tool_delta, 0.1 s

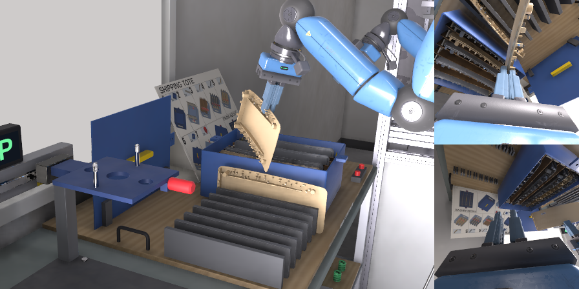R 371 242 1473, -65 75 -12, 18 0 -98, 16. L 129 264 1153, -21 97 13, -97 -18 -18, 3. Base. Camera 549, 1 30 95, 100 -3 0

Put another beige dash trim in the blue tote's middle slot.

R500501499 L474495503502500541497 B500500500
